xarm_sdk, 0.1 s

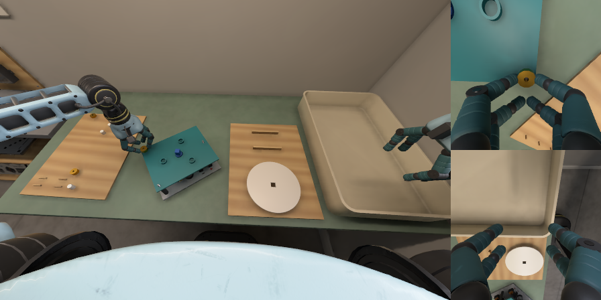R 315 -421 1038, 0 -1 -100, -100 -1 0, 63, tips 19 -40 131, 19 40 131, -19 40 131, -19 -40 131. L 431 325 897, 0 0 -100, -59 81 0, 19, tips 19 18 130, 19 -17 131, -19 -8 128, -19 9 128. Base. Camera 123 3 1350, 55 2 -84, 4 -100 0
right.set_servo_cartesian([314.9, -421.3, 1038.4, -179.9, -0.4, -89.4])
right.set_gripper_position(482)
right.move_thumb(18.6, -40.0, 131.0)
right.move_index(18.6, 39.6, 131.4)
right.move_middle(-18.6, 40.0, 130.7)
right.move_ring(-18.6, -39.8, 131.4)
left.set_servo_cartesian([431.0, 325.1, 897.1, -179.9, -0.3, -143.9])
left.set_gripper_position(148)
left.move_thumb(18.7, 18.3, 130.2)
left.move_index(18.6, -17.3, 130.7)
left.move_middle(-18.6, -8.0, 127.9)
left.move_ring(-18.6, 8.7, 127.8)
base.move(0.0, 0.0, 0.0)

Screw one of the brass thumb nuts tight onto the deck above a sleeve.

right.set_servo_cartesian([314.8, -421.2, 1038.5, -179.9, -0.5, -89.4])
right.set_gripper_position(488)
right.move_thumb(18.6, -40.6, 131.1)
right.move_index(18.6, 39.8, 131.4)
right.move_middle(-18.6, 40.7, 131.2)
right.move_ring(-18.6, -40.2, 131.4)
left.set_servo_cartesian([433.3, 317.9, 897.7, -179.9, -0.3, -167.9])
left.set_gripper_position(33)
left.move_thumb(18.7, 9.3, 127.2)
left.move_index(18.6, -2.3, 125.7)
left.move_middle(-18.6, -2.7, 125.7)
left.move_ring(-18.6, 3.0, 125.6)
base.move(0.0, 0.1, 0.0)
